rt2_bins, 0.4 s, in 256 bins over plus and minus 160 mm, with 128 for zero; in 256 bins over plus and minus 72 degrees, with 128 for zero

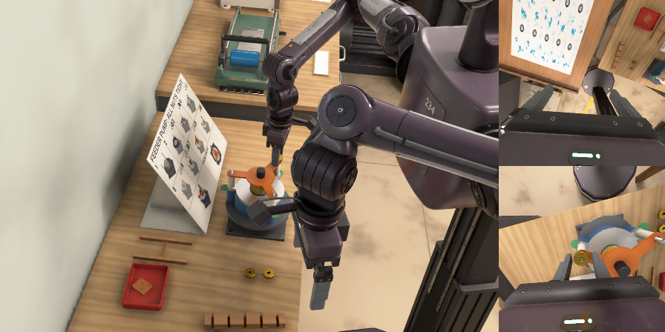R 315 -385 181, 0 0 -100, 40 92 0, 38. L 415 297 541, 0 0 -100, 0 -100 0, 110. Base. Camera 611 836 1245, -13 -74 -66, -99 14 4

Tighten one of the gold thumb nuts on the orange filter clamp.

0 128 128 128 128 128 200 167 128 128 128 128 128 128 0 128 128 128
